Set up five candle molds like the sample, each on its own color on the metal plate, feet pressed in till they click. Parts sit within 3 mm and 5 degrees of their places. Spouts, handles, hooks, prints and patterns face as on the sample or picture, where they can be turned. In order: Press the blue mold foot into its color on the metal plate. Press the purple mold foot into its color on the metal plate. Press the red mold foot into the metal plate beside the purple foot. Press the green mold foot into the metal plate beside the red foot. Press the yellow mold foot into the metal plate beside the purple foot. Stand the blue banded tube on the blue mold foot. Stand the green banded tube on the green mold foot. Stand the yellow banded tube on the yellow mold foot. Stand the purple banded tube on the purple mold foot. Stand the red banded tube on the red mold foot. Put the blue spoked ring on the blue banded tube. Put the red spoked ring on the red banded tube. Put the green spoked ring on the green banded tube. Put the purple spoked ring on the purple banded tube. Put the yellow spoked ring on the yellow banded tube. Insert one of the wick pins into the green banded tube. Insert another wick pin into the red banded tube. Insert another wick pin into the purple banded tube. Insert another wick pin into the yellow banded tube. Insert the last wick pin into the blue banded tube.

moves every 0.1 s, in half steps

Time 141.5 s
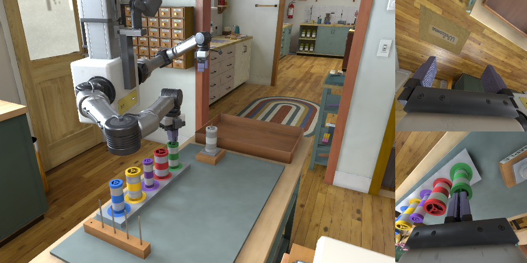C523 R476631535500600500579500561003e446592459 L507595706500600500480500402094e443585743

R498524500
R498516500
hold
hold
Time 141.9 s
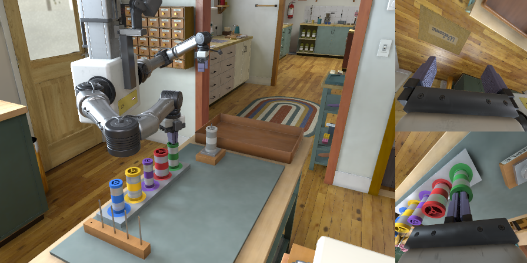C523 R476633535500600501579499561003e446593459 L507595706500600500480500402094e443585743

hold
R498508500
R500500500498500500517
hold
hold
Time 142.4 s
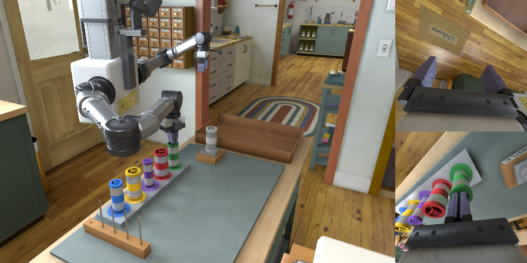C523 R476633535500600500579500561007e446593459 L507595706500600500480500402094e443585743

R500498498
R500498500
hold
R500496500
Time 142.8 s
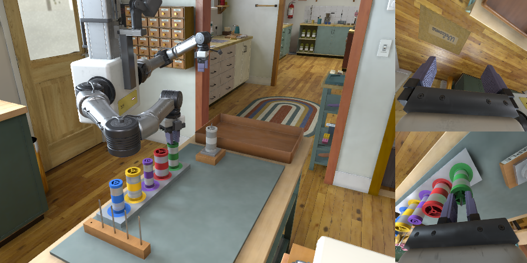C523 R476633535500600500579500561020e446593459 L507595706500600500480500402094e443585743

R500480500
R499460494
R489440473
R476428447
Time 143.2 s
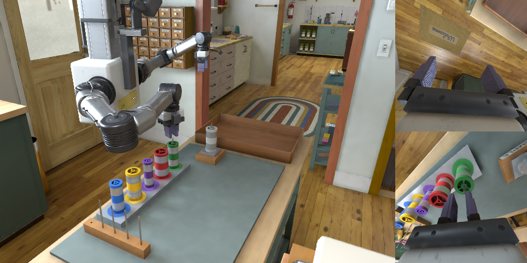C523 R475626533500600500579500561020e444589457 L507595707500600500480500402094e443585743

R462440421
R456458407500500502503e383476447
R453474400
R451482398
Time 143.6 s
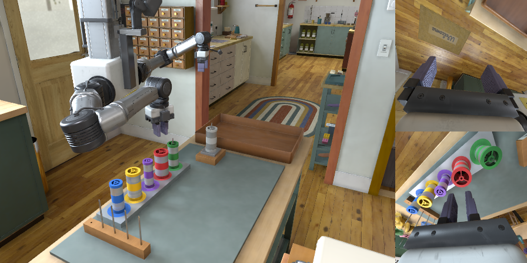C523 R466615514500600500579500561020e422583447 L507595706500600500480500402094e443585743

R451490396
R451496396500500500504
R451500396
R451504396
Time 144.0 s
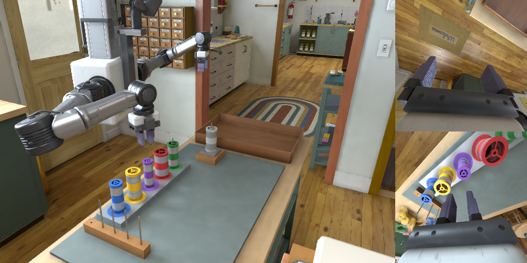C523 R456614492500600501579500561024e393584443 L507595706500600500480500402094e443585743

R451506394
R453510396
R453512396
R453514396e417504523
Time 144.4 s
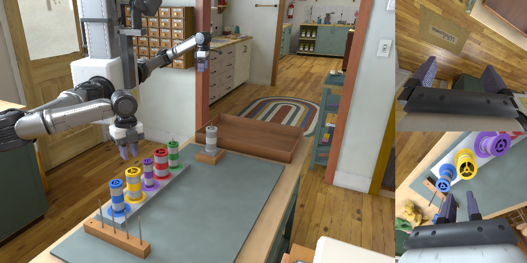C523 R445616467500600501579500561024e369584447 L507595706500600500480500402094e443585743

R451518396
R453522398498500500500
R453528398
R456532403
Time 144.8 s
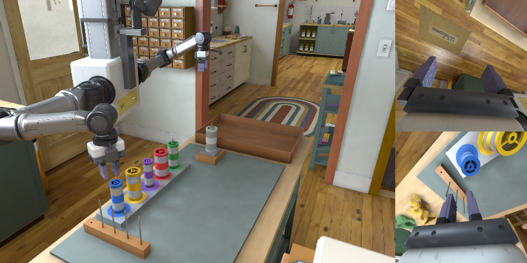C523 R435621446500600501579500561024e355584452 L507595706500600500480500402094e443585743

R463536417e472504513
R473538437
R486532464
R496524485
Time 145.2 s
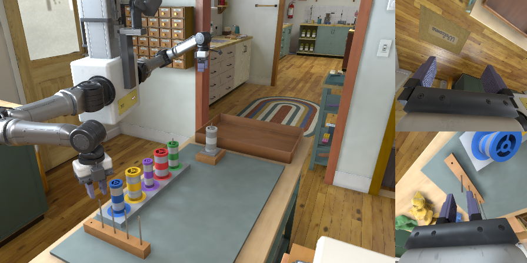C523 R430628434500600500579500561024e351584454 L507595706500600500480500402094e443585743

R500514498
R502508502
hold
hold
hold
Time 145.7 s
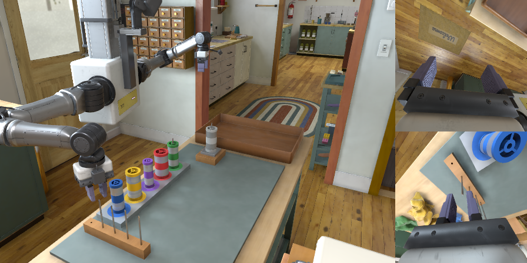C523 R430630434500600500579500561024e351584455 L507595706500600500480500402094e443585743

R502512500
R502524500
R500532500
R500532500500500500476
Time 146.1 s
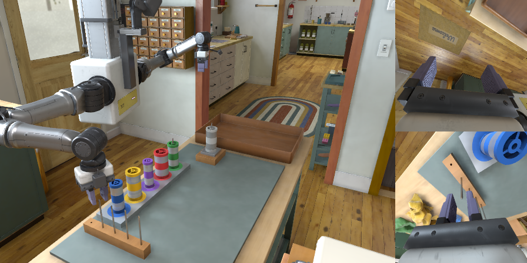C523 R430634434500600500579500561024e351584454 L507595706500600500480500402094e443585743

R500526500
R500516500
hold
hold
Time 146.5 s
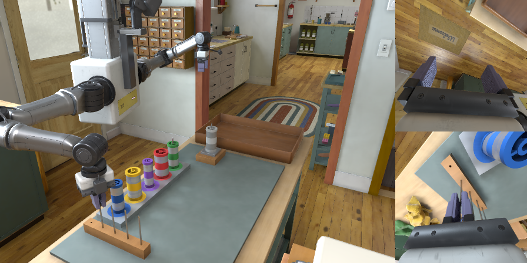C523 R430638434500600500579500561004e351583454 L507595706500600500480500402094e443585743

R500500500
hold
hold
hold
R500484500
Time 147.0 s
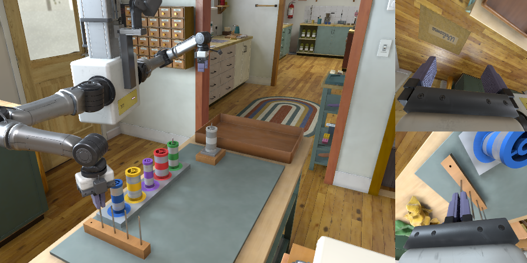C523 R430638434500600500579500561003e351583454 L507595706500600500480500402094e443585743

R500464500
R500446500e496506502
R502436502
R507418511
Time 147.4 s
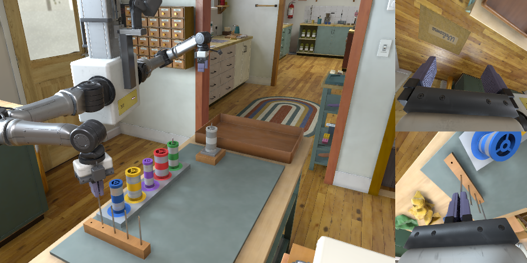C523 R430625435500600500579500561003e351584454 L507595706500600500480500402094e443585743

R511404523
R519404544
R527412563
R537428581
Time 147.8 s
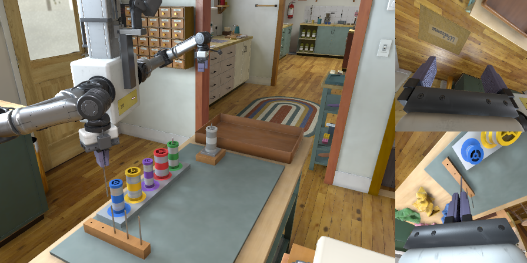C523 R435606445500600500579500561003e355583452 L507595706500600500480500402094e443585743

R540442591
R544456597
R545466602
R547474604
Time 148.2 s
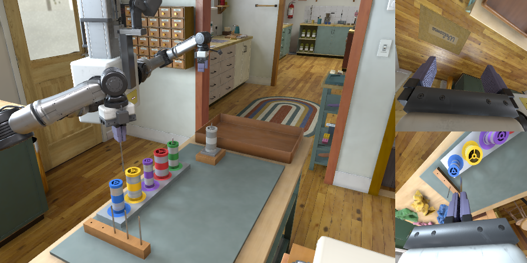C523 R442598463500600499579500561003e369582447 L507595706500600500480500402094e443585743

R549482606
R548488608
R548494608
R548500608
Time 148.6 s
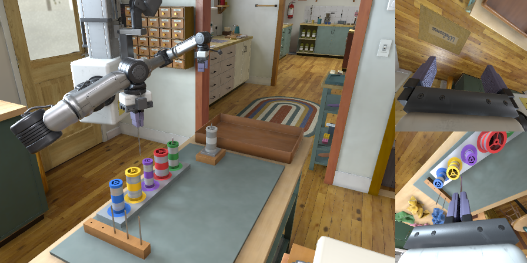C523 R453594488500600499579501561003e391582444 L507595706500600500480500402094e443585743

R548506608e624494504
R548512608e625488514
R545518604
R538528589
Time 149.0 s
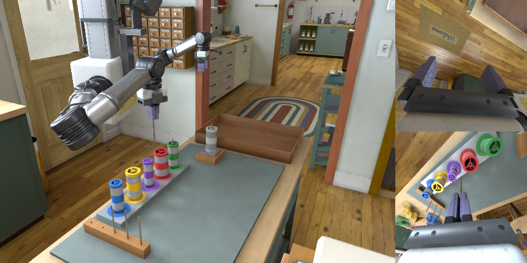C523 R463597510500600499579501561003e417581446 L507595706500600500480500402094e443585743

R529534568
R518532540
R506526517
R502516502
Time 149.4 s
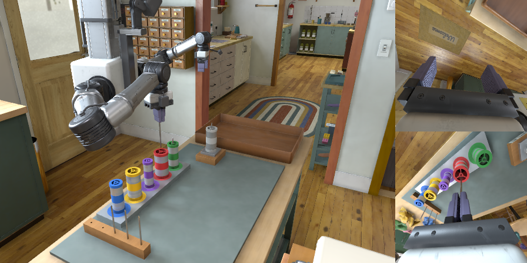C523 R465603517500600500579500561003e428583449 L507595706500600500480500402094e443585743

hold
R500502500
hold
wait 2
R500508500
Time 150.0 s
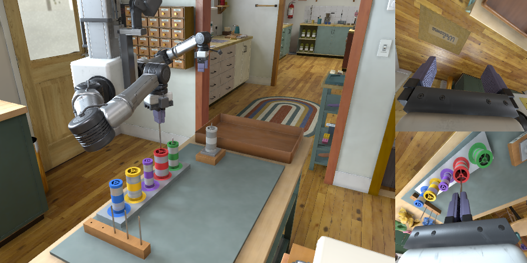C523 R465604517500600500579500561003e427583449 L507595706500600500480500402094e443585743

R500516500
R500520500
R500522500
R500536500
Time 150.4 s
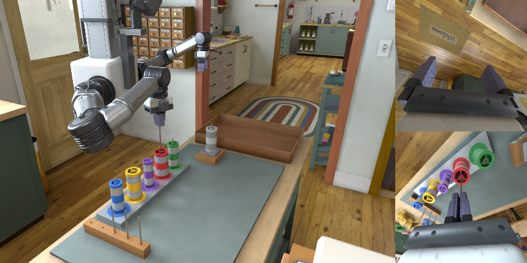C523 R466608517500600500579500561003e427585449 L507595706500600500480500402094e443585743

R500552500
R500570500
R500582498e481528494
R500576498
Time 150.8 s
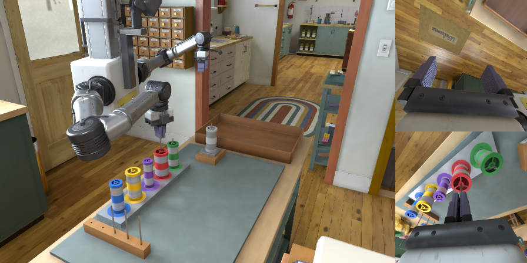C523 R466619517500600500579500561003e424591448 L507595706500600500480500402094e443585743

R500562500
R500546500
R500536500
R500528498
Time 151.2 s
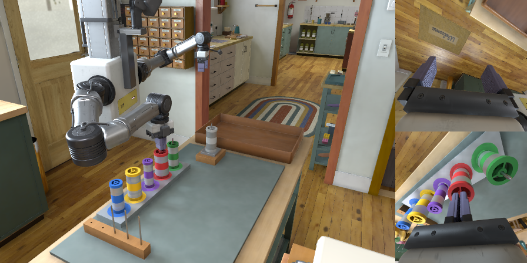C523 R466632517500600500579500561003e422595448 L507595706500600500480500402094e443585743

R500522500
R498516500
hold
hold
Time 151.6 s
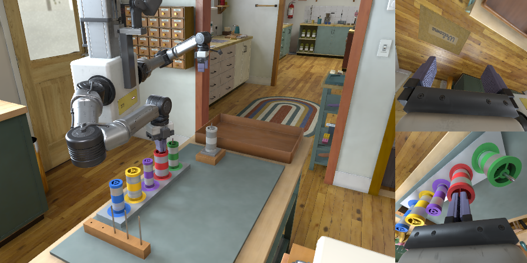C523 R466633517500600501579500561003e422595448 L507595706500600500480500402094e443585743

R500508500
R500500500498500500517
hold
R500498500
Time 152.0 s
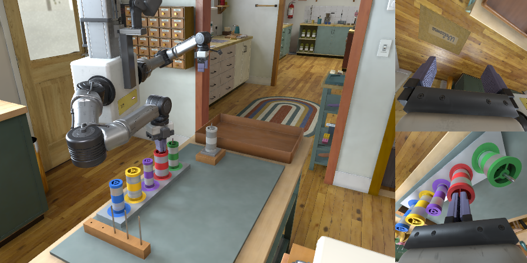C523 R466633517500600500579500561003e422596448 L507595706500600500480500402094e443585743

hold
hold
hold
R500498500
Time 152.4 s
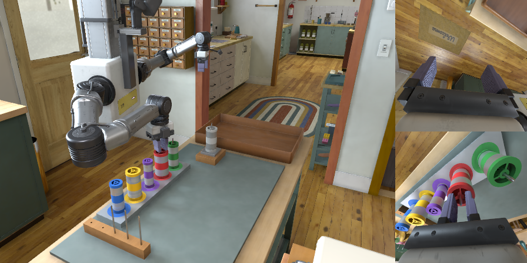C523 R466633517500600500579500561020e422596448 L507595706500600500480500402094e443585743

R500484500
R500464496
R494444477
R487434454
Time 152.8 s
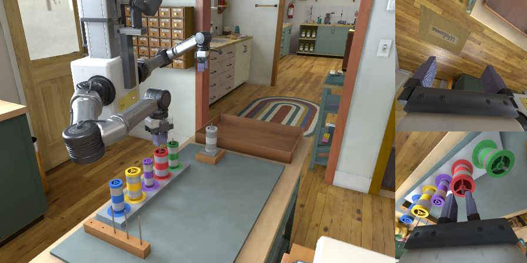C523 R465624514500600500579500561020e421593447 L507595706500600500480500402094e443585743

R478446427
R474468409500500500503
R469486398
R469494396500500500504
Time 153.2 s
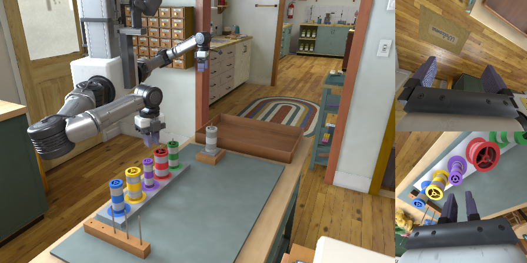C523 R459618494500600500579500561020e400587444 L507595706500600500480500402094e443585743

R469500396
R469502396
R469506396
R471508396e424488514
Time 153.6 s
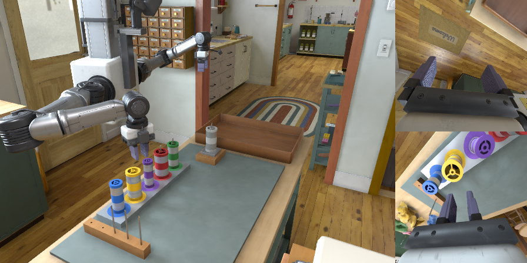C523 R453619472500600500579500561024e379583445 L507595706500600500480500402094e443585743

R471510398e436492515
R469512398e446498514
R469514396e452494515
R471518398
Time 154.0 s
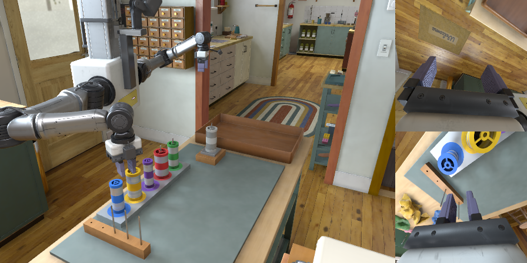C523 R448621453500600501579499561024e366582448 L507595706500600500480500402094e443585743

R471522398
R473522402
R477524419
R484524442
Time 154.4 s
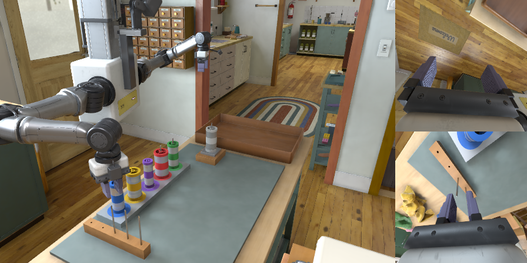C523 R441626431500600501579500561024e362580450 L507595706500600500480500402094e443585743

R493522469
R497520488
R500514498
hold
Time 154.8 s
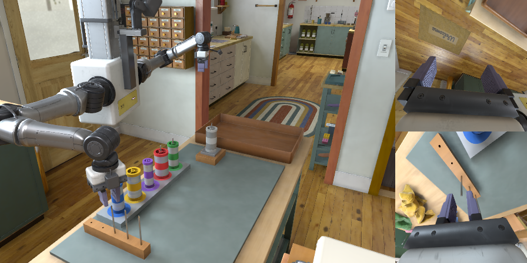C523 R441630429500600500579500561024e362580450 L507595706500600500480500402094e443585743

hold
hold
R502512502
R502526502
R500534502
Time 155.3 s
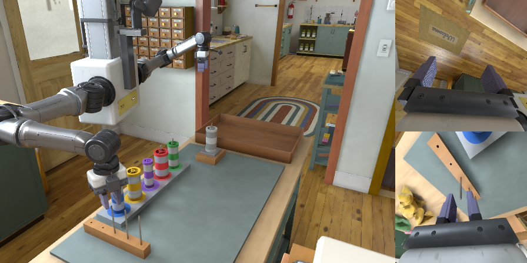C523 R441632429500600500579500561024e362580450 L507595706500600500480500402094e443585743

R500534500500500500476
R500524500
R500514500
R500506500
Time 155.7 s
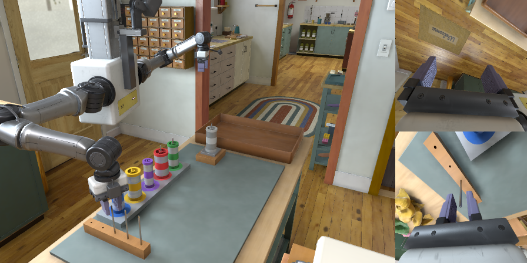C523 R441638429500600500579500561020e363580449 L507595706500600500480500402094e443585743

hold
hold
hold
hold
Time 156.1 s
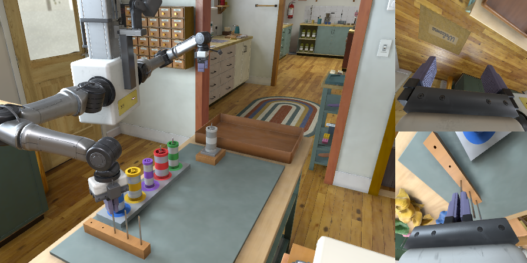C523 R441638429500600500579500561003e363580449 L507595706500600500480500402094e443585743

hold
R500484500e498508500
R500464500
R500446500
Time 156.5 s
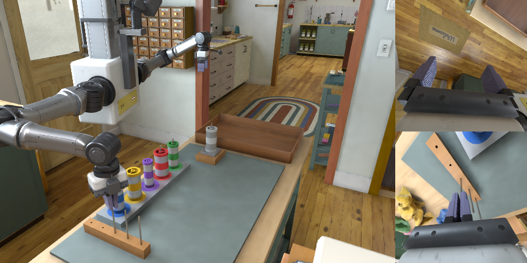C523 R441633429500600500579500561003e362581449 L507595706500600500480500402094e443585743

R500436502
R504420517
R508410537
R515418566
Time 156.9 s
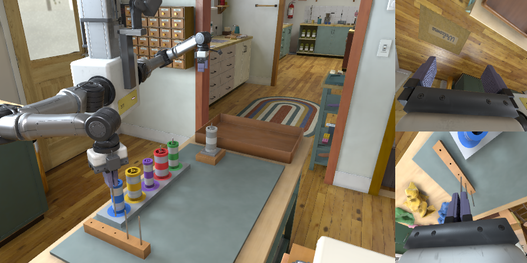C523 R442616434500600500579500561003e362580449 L507595706500600500480500402094e443585743

R519434587
R521448601
R523456605
R524462607
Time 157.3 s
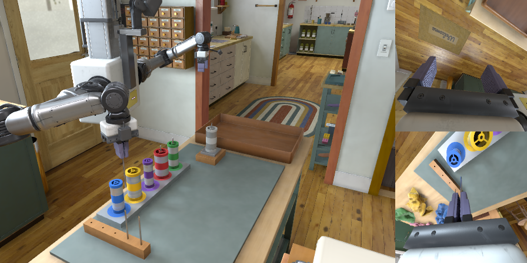C523 R446605455500600499579500561003e367581448 L507595706500600500480500402094e443585743

R526468610
R526474612
R526478614
R525486616
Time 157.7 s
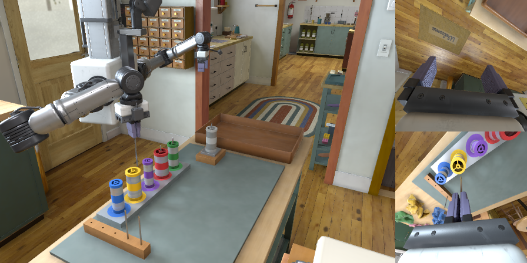C523 R451600475500600499579500561003e381582445 L507595706500600500480500402094e443585743

R526494614e604506491
R523506599e591504498
R517518578e570504500
R509526545e540506502
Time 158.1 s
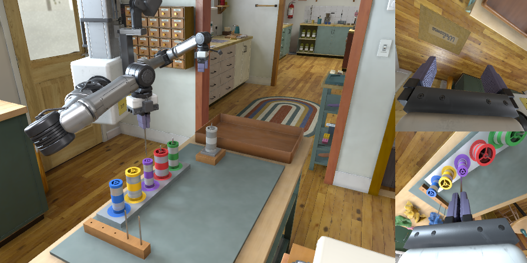C523 R455600496500600499579500561003e400584444 L507595706500600500480500402094e443585743

R504522519
R502516504
R500508500
hold
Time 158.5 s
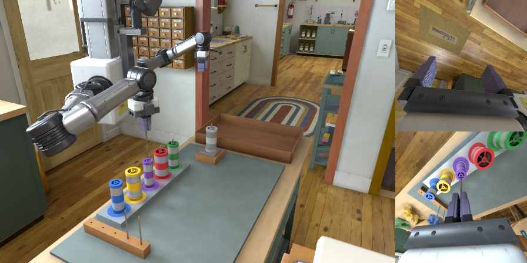C523 R455604498500600500579500561003e401584444 L507595706500600500480500402094e443585743

hold
R500508500
R500516500
R500522500
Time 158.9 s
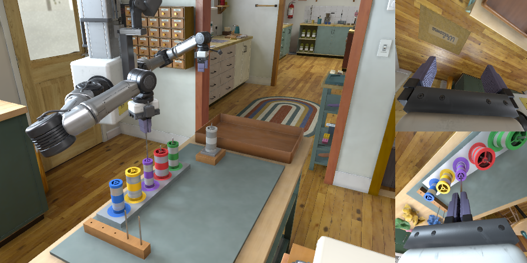C523 R455606498500600500579500561003e400585444 L507595706500600500480500402094e443585743

R500524500
R500534500
R498550500
R498570500
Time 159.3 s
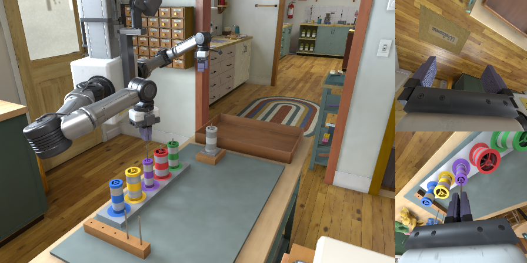C523 R455615498500600500579500561003e398586443 L507595706500600500480500402094e443585743

R500582502
R500578502
R500562500
R498546500
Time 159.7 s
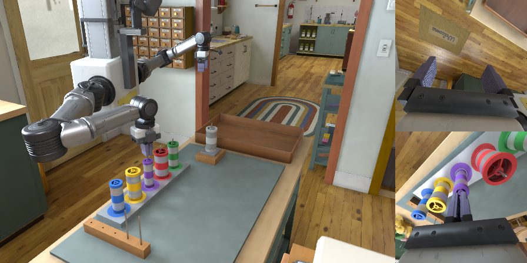C523 R455630498500600500579500561003e395589443 L507595706500600500480500402094e443585743

R498536500
R498528502
R498524502
hold
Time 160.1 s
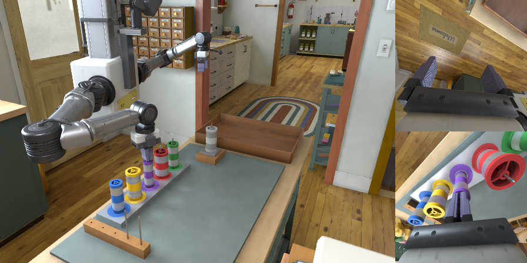C523 R455633498501600500579499561003e394590444 L507595706500600500480500402094e443585743

R498516502
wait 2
R500508502
R500502502500500502517
R500500502
